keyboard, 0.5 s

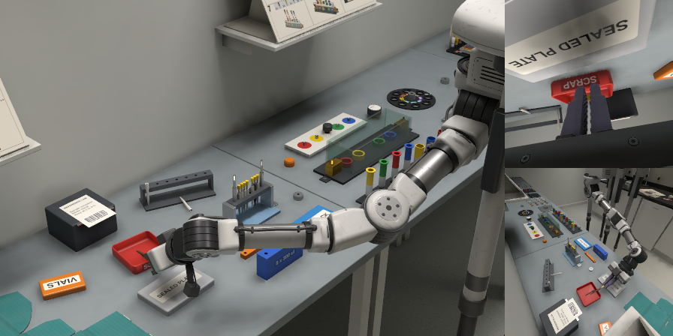R -204 989 1283, -47 68 56, -77 0 -64, 6. Base. Camera 1038, 0 51 86, 100 0 0

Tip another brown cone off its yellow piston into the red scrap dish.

> a13 f12 w14 k1 l1 x6
